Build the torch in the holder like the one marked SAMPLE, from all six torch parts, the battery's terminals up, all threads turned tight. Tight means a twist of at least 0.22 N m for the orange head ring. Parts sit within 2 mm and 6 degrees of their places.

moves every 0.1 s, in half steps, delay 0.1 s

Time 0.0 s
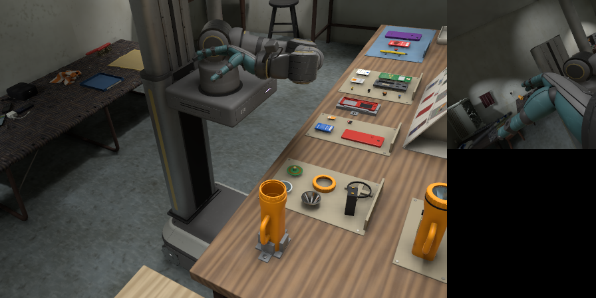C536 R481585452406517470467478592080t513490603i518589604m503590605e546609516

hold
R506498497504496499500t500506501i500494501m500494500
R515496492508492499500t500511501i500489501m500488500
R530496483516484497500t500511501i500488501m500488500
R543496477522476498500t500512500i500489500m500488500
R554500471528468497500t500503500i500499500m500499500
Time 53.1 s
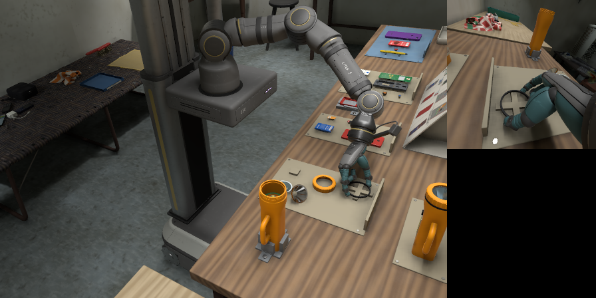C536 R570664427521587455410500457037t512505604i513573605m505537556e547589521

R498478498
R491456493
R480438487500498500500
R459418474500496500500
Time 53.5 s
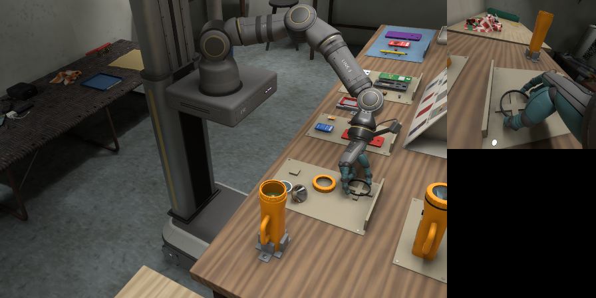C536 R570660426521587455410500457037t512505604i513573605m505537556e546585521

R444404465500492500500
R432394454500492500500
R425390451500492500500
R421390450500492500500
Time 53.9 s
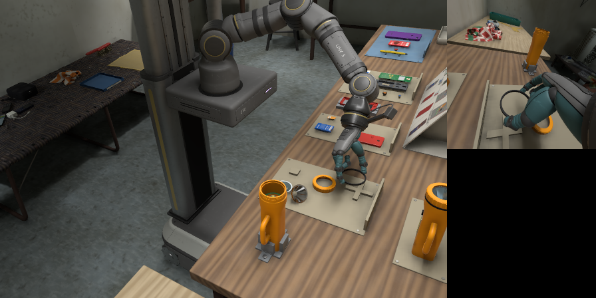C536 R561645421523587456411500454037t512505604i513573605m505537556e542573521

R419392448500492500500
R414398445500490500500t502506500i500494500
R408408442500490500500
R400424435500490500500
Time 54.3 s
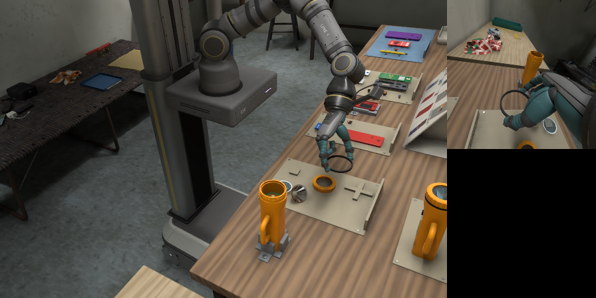C536 R548628413525587458414500449037t513505604i513573605m505537556e535561518

R391440431500490500500
R385462426498490500500
R382478424498490500500
R385496426498492500500
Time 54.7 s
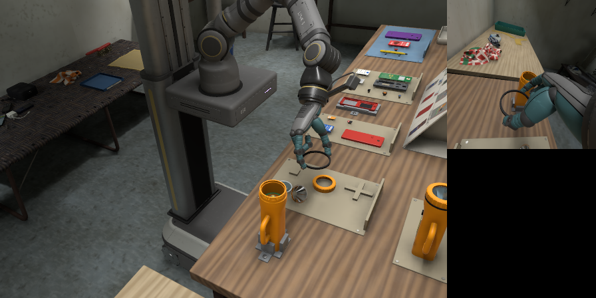C536 R532619402528587459417500444037t514505604i513573605m505537556e526555510

R389506431500492500500
R409510442500494500500t499506500
R432508456
R459504474500496500500
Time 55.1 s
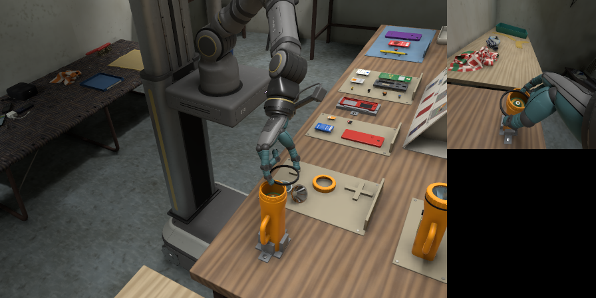C536 R515620391529587460419500441037t514505604i513573605m505537556e518554500

hold
hold
hold
hold
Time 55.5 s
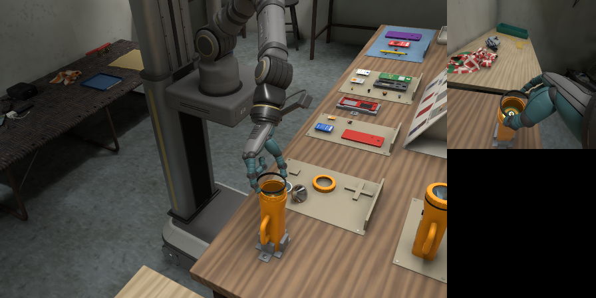C536 R511620389530587461420500440037t513505604i513573605m505537556e517554499

hold
hold
R502500502
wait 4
R502508500
R504516499
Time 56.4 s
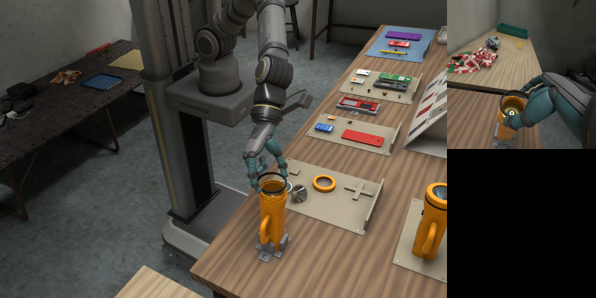C536 R512620389530587461420500440037t513505604i513573605m505537556e517554499

R504520499
R504520499
R502516500
R500514500
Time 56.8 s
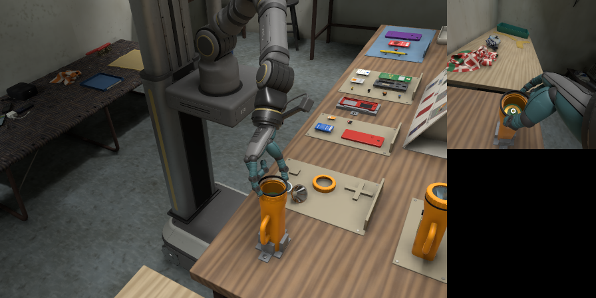C536 R512623389530587461420500440037t513505604i513573605m505537556e518555498

hold
hold
hold
hold
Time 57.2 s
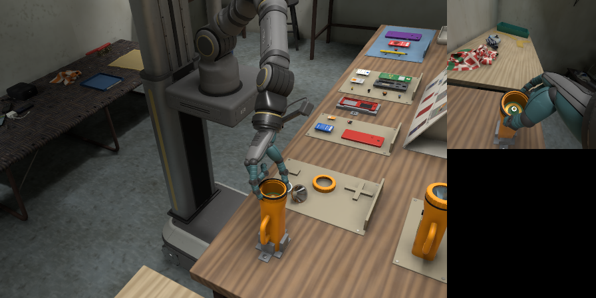C536 R512625389530587461420500440037t513505604i513573605m505537556e518556498

R500504500
R500510500
R500514500
R500514500t500504500i500496500
Rt500501500i500499500
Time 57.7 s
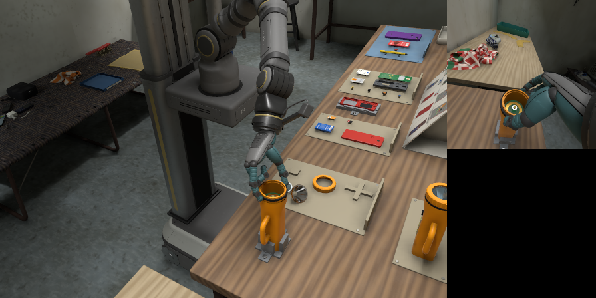C536 R512626389530587460420500440037t513505604i513573605m505537556e518556498

Rt500499500i500501500
Rt500499500i500501500
Rt500498500i500502500
Rt500497500i500502500
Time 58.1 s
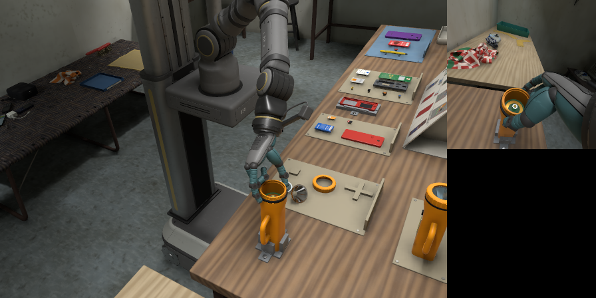C536 R512627389530587460420500440039t513504604i513575605m505537556e519557498

Rt500496500i500504500
Rt500497500m500500502
Rm500500504
Rm500500505
hold
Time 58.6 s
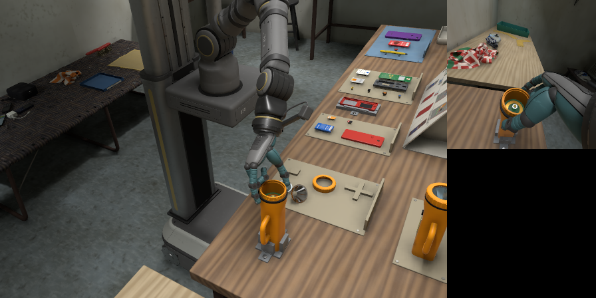C536 R512627389530587461420500440045t513500604i513579605m505536559e519557498

R500488498m500500502
R500474500m500500501
R498460502m500500501
R495452507
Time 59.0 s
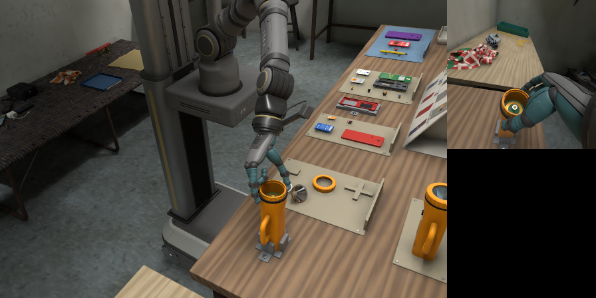C536 R512625389530587461420500440045t513500604i513579605m505536562e518555498

R493452509
R490458512
R491470509
hold
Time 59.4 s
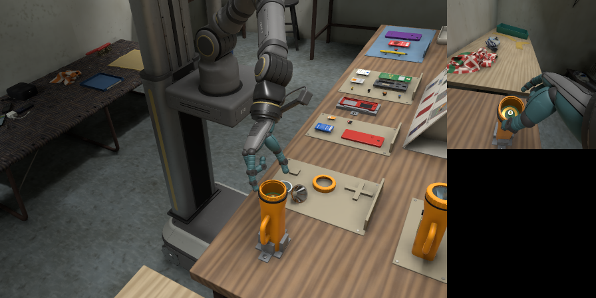C536 R511618391530587460420500440045t513500604i513579605m505536562e516552501

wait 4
Rt500498500i500503500
Rt500494500i500507500
Rt500491499i500509499
Rt500492499
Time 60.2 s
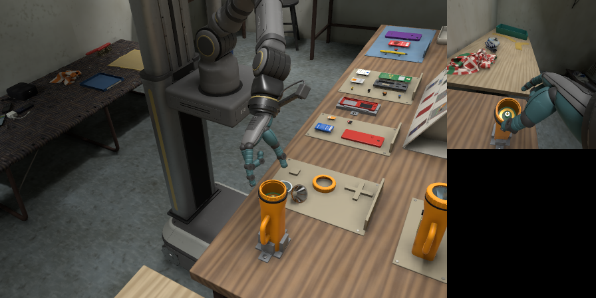C536 R510616391530587461420500440052t513496604i513584605m505536562e516551502

Ri500503499
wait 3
R512496514505502503500t500505501i500495501
R527494530511504506500t500509500i500490498e507494517
R549488555522504513500t500511495i500488494
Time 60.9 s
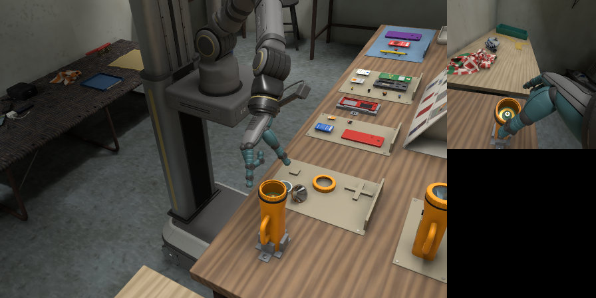C536 R511616392529588461420500440056t513492604i513585605m505536562e516551503

R566486572529506518500t500513488i500490489
R574490583536506523500t500511492i500494495
R577500585539508526500t500510499i501492500m500500498
R571516578541508528500t500501497i500498496m500501500
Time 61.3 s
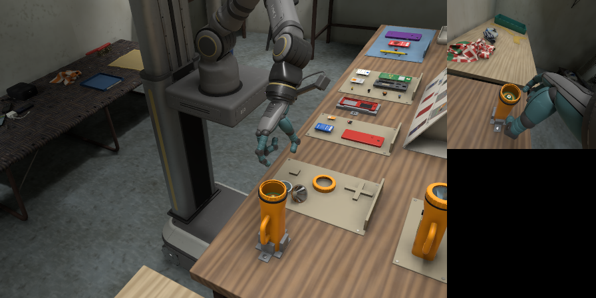C536 R521615403519595474418501443034t513508595i513572597m505536562e520551508

R566532568543508527500t500502498i500498498m500500499
R556554556543506525500t500509497i501492498m500500498
R544572544543508525500t500499497i500501497m500500501
R533594529543508525500t500501500i500498498m500500501
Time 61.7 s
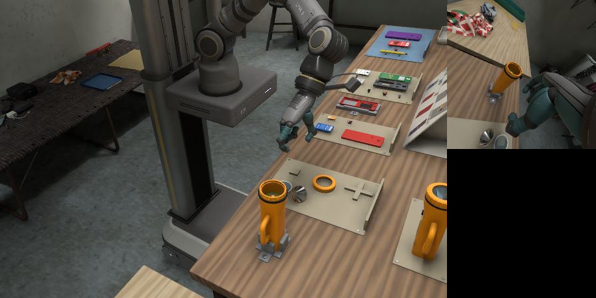C536 R530620415504600496415501447025t513514594i513565596m505537560e526558505

R523610519543508525500t499494499i499506498m500500502
R516620510540508524500t499496499i499503499
R509620505538506522500i500503499
R506604501531506517500t500499499i500501499
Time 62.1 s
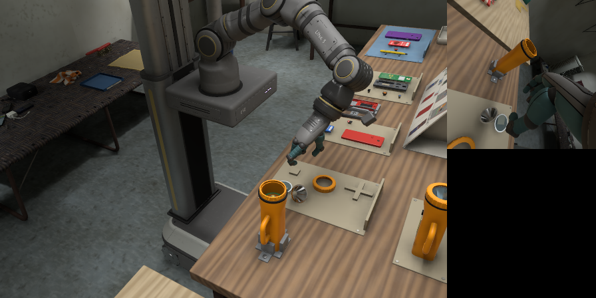C536 R534637419490598519413501451031t513509592i513570593m505537562e530574494

R504580499523504515500
R502548500513502508500
hold
hold
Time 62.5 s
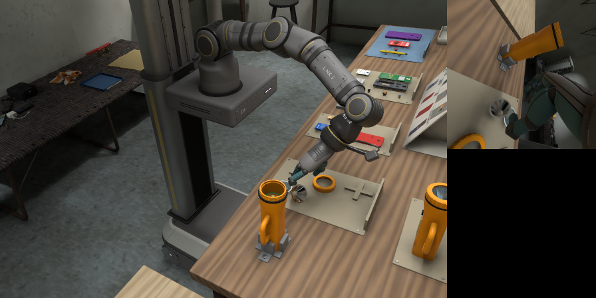C536 R534649419483594531412500453032t513509592i513570592m505537562e529587487

hold
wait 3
R498498498
hold
hold
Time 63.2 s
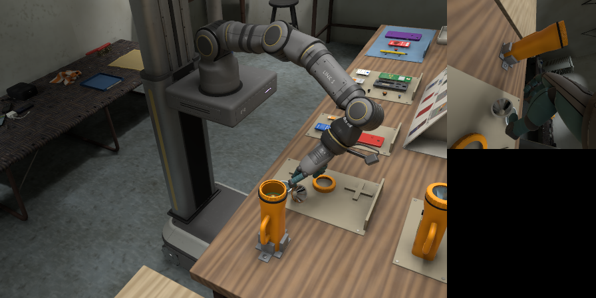C536 R534650419483593531412500453032t513509592i513570592m505537562e529587487

R497516505
R493534509500498500500
R492546513
R492546511
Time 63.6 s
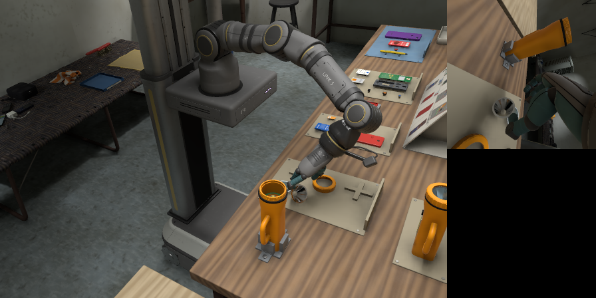C536 R533654420483593531412500452032t513509592i513570592m505537562e530587488

R494540511
R495536509
R495532509
R495530507
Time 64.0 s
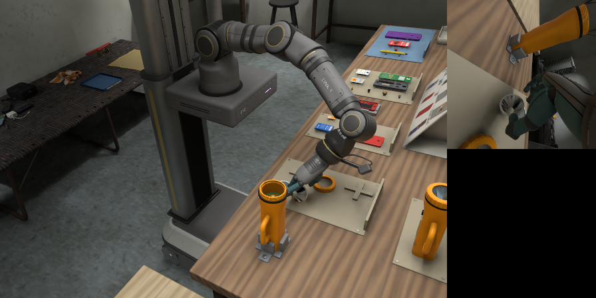C536 R533660422483593531412500452032t513509592i513570592m505537562e531588489

R497522507
hold
hold
Rt500502499i500497499
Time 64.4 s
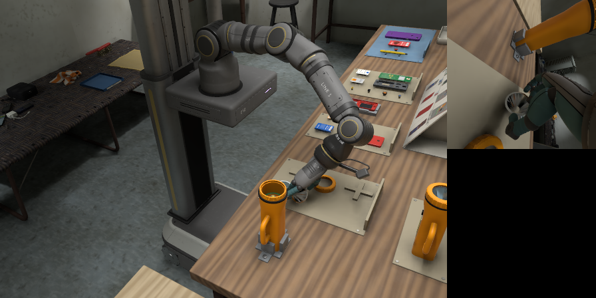C536 R532663423483593531412500452032t513509592i513570592m505537562e531589489

Rt501505498i501495499
hold
Rt501504499i501495500
Rt500503500i500497500
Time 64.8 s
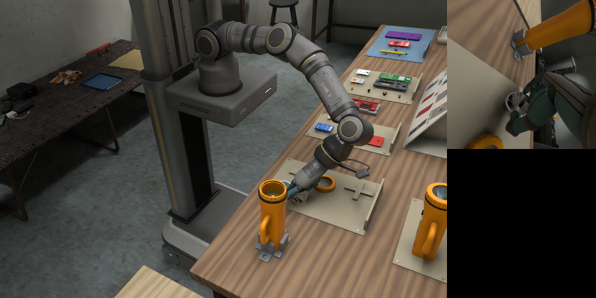C536 R532663423483593531412500452026t514513590i513566592m505537562e531589489

Rt499502500m500500499
Ri500497499m500500497
hold
Rt500502500m500500497
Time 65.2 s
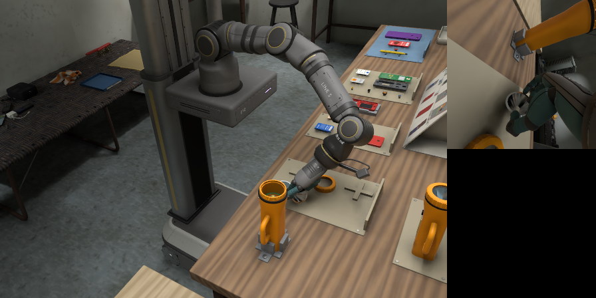C536 R532663423483593531412500452026t513513591i513566592m505537560e531589489

Rm500500497
hold
hold
R498494500
R498488498
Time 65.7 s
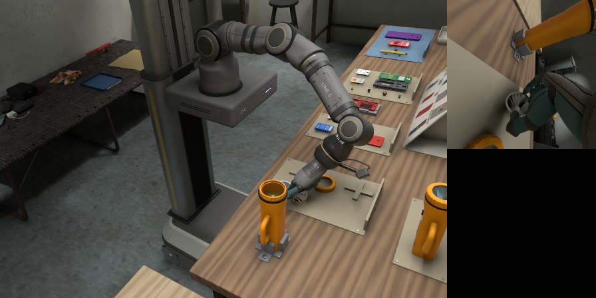C536 R532663423483593531412500452026t513512591i513566591m505537557e531589489

R498476498
R497462496
R495442493491498495500
R490422487482496489500
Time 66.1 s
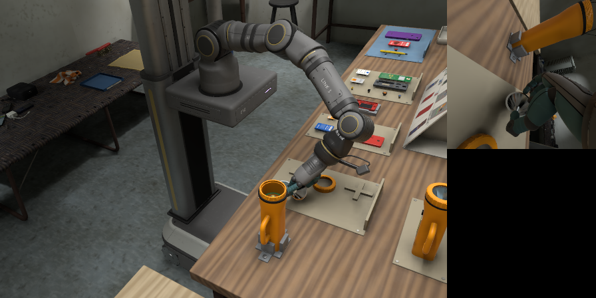C536 R532658422483594531412500452026t513512591i513566591m505537557e531586490

R485402480470496480500
R480388475464496477500
R477380469461494474500
R474380468459494474500
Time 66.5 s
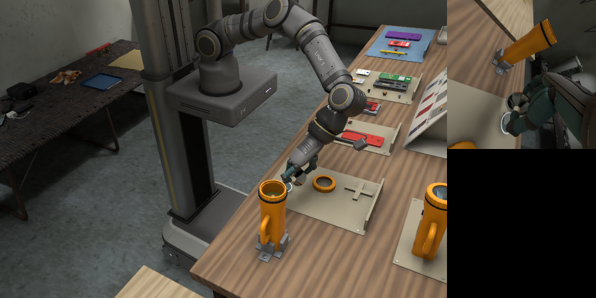C536 R530642418494599513414501449026t513512591i513566591m505537557e530569498

R472388464459494474500
R469398458457494475500t501503499m500500499
R466414451459494474500
R460428444459494474500
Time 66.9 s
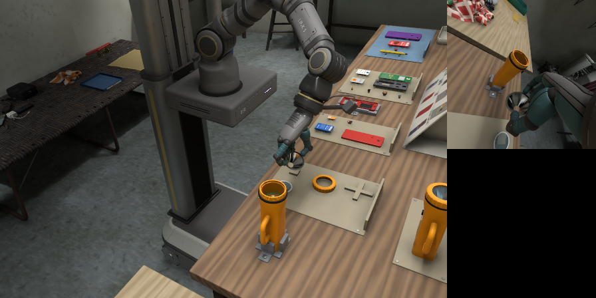C536 R525625411508599491416502446026t514513591i513566592m505537557e524556505

R457446434459494474500
R452460427457494475500
R448478419459496474500
R448490417462496476500
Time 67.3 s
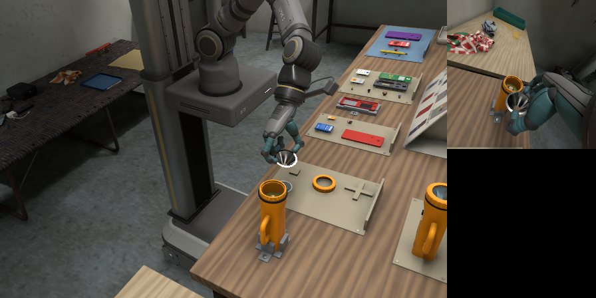C536 R518617398524591467418501443026t514513591i513566592m505537556e519552505

R456500428469496481500
R466504443475496486500
R480504465
hold
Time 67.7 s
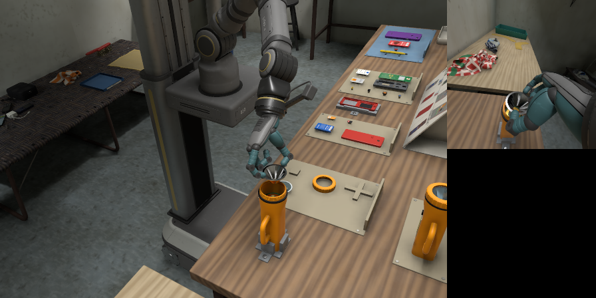C536 R513617389532585457419500441026t514513591i513566592m505537556e516553500

R497502494496500499500
hold
hold
hold
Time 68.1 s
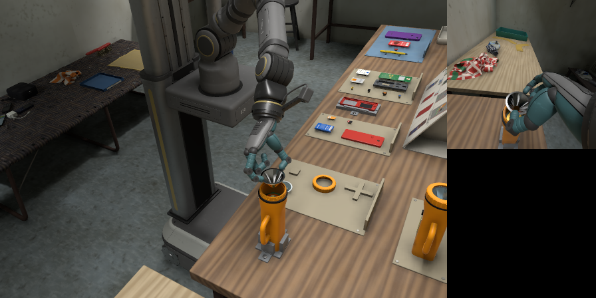C536 R513617388532584456419500441026t514513591i513566592m505537556e517553500

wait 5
R500514500502500502500
R500526500505500503500
R500538500
R500538500t499502499i501496499
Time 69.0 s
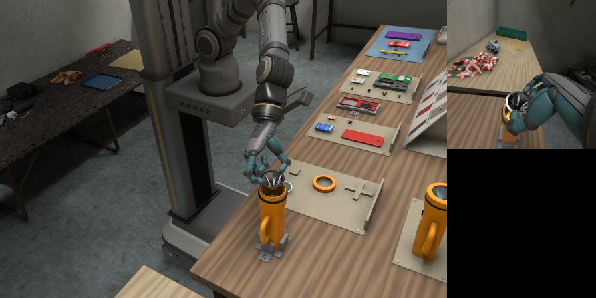C536 R513620388531585457419500441026t514513591i513566592m505537556e517554499

R500532500502500500500
R500526500
hold
hold
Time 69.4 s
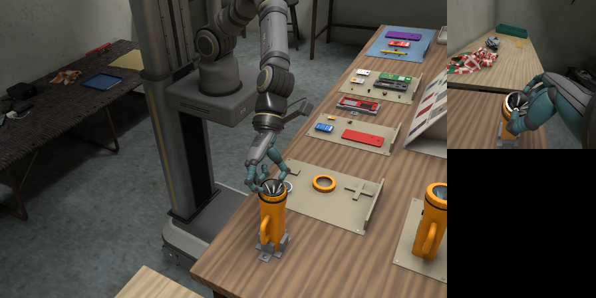C536 R513625388531585458419500441026t513513591i514566592m505537556e518556498

hold
hold
Rt500501500i500498500
Rt501500500i499500500
Rt499499500i500501500
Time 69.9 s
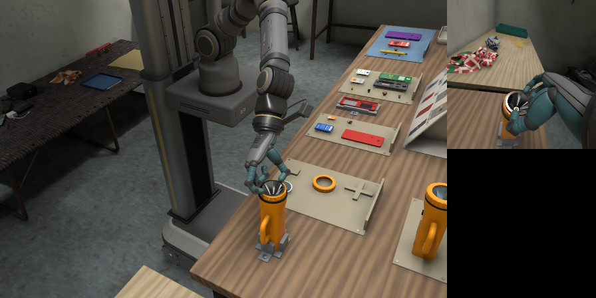C536 R512625388531585458419500441026t514513591i513566591m505537556e518556498

Rt498498500i500502500
Rt499497500i500503500
Rt500497501i500504501
Rt501497501
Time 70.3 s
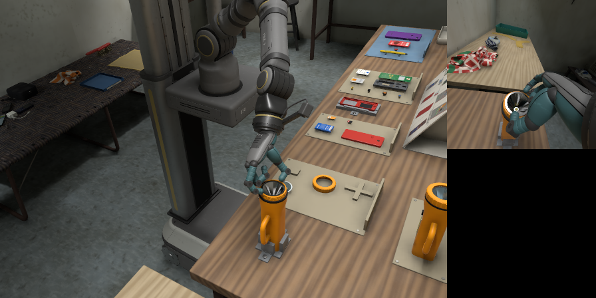C536 R512625388531585458419500441030t513511591i513569592m505537556e518556498

hold
R502496500t500498501
R502486500t499498501
R500472502
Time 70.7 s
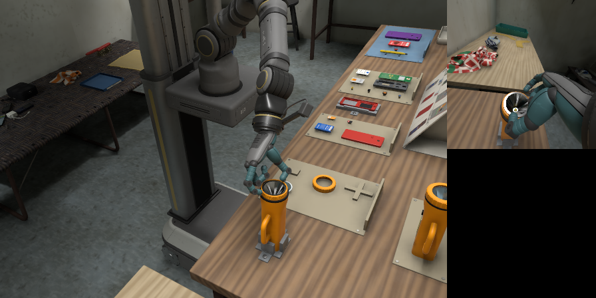C536 R513625388531585458419501441032t514508592i514571592m505537556e518556498

R495460505t499500500m500500502
R491456509i499500500m500500504
R492460511m500500505
R493470509
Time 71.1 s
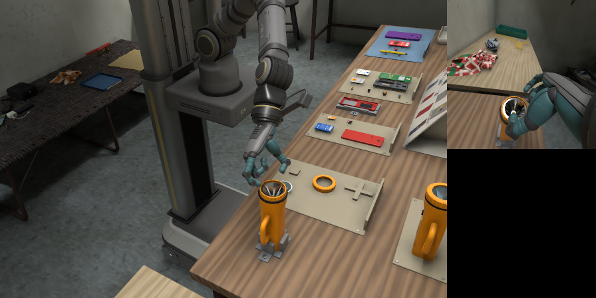C536 R512619390531585458419500441032t513508592i513571592m505537560e516553500

R495482505m500500502
Rm500500501
Rm500500501
hold
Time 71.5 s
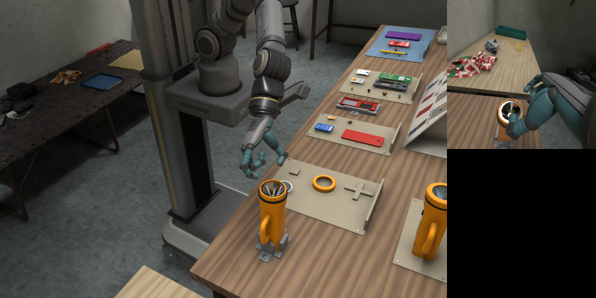C536 R511616390531585458419500441032t513508592i513571592m505537562e516552501

hold
R505496517500502500500
R510494539500506500500
R517496570500510500500
R522500596500514500500
R526514611500516502500
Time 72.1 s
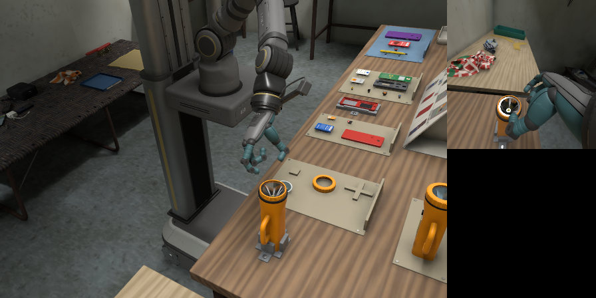C536 R513616397530585457417500444032t513508592i513571592m505537562e519549509

R527532619502520502500
R527554615502520502500
R523574606502522502500
R519592592500520502500
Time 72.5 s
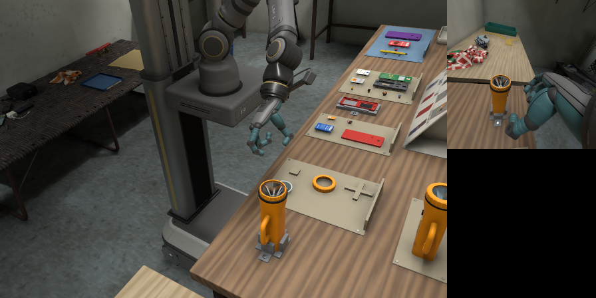C536 R517621415525585454412500452032t513508592i513571592m505537562e527551524

R517606580500520502500
R515614570500520500500
R515618565502518500500
R512614561502518500500
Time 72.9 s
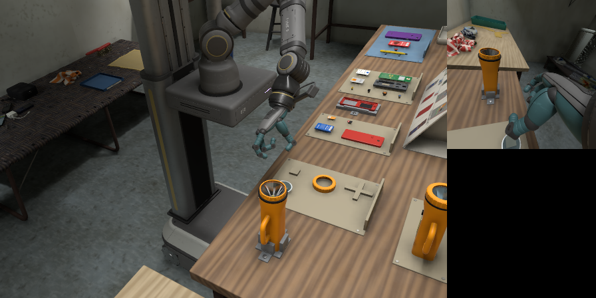C536 R520638428520585452407500462032t513508592i513571592m505537562e536561531

R511608557502516502500
R510588547502514500500
R508566535
R503538520502506500500
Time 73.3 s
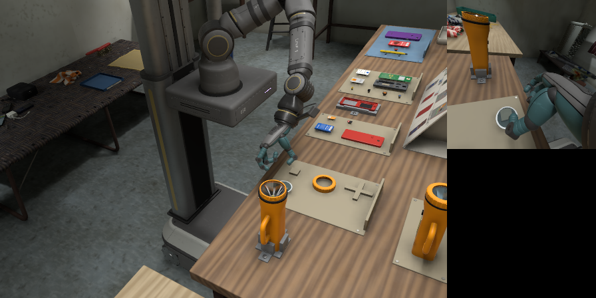C536 R521654437515586451404500470032t513508592i513571592m505537562e542571534

hold
R500506502
R500502500500500500500
hold
